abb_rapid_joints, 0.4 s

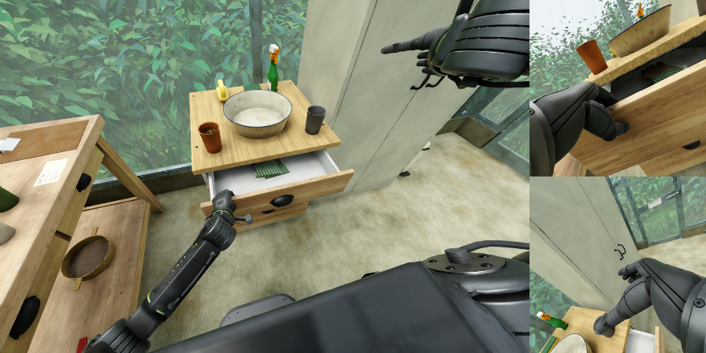R joints 24 121 -3 136 -123 72 -11, 449 -401 533, 92 7 -38, 4 -99 -9, 81, tips 13 -10 103, 18 89 104, 3 90 105, -11 90 102, -24 88 86. L joints 12 16 -50 109 -25 -61 70, 483 -2 84, 38 -25 -89, -92 -10 -37, 17, tips 13 -24 103, 18 -50 105, 4 -57 106, -10 -58 102, -23 -57 91. Torso joints 752. Camera 122 -21 656, 60 -17 -78, -27 -96 0
T_ROB_R: MoveAbsJ [24.0,120.9,-2.9,136.3,-123.1,72.1,-11.2], vmax, fine, tool0;
T_ROB_R: g_MoveTo 80.6;
T_ROB_R: Set_thumb [12.5,-10.3,103.3];
T_ROB_R: Set_index [17.8,89.0,104.3];
T_ROB_R: Set_middle [3.3,89.6,105.3];
T_ROB_R: Set_ring [-10.6,89.9,102.2];
T_ROB_R: Set_little [-23.6,87.9,85.8];
T_ROB_L: MoveAbsJ [11.8,16.4,-50.4,109.2,-25.0,-60.7,70.3], vmax, fine, tool0;
T_ROB_L: g_MoveTo 16.8;
T_ROB_L: Set_thumb [13.3,-24.1,103.2];
T_ROB_L: Set_index [18.5,-49.7,104.8];
T_ROB_L: Set_middle [3.7,-57.3,106.2];
T_ROB_L: Set_ring [-10.1,-58.3,102.4];
T_ROB_L: Set_little [-23.0,-57.3,91.2];
Set_torso [751.6];

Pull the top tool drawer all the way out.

T_ROB_R: MoveAbsJ [23.8,120.9,-2.7,136.2,-123.0,72.0,-11.3], vmax, fine, tool0;
T_ROB_L: MoveAbsJ [21.3,11.9,-48.0,94.2,-21.7,-54.4,69.6], vmax, fine, tool0;
T_ROB_L: g_MoveTo 1.9;
T_ROB_L: Set_thumb [18.3,-56.3,88.1];
T_ROB_L: Set_index [16.8,-33.8,97.5];
T_ROB_L: Set_middle [4.0,-42.0,99.7];
T_ROB_L: Set_ring [-9.8,-53.3,101.0];
T_ROB_L: Set_little [-22.1,-54.7,91.2];
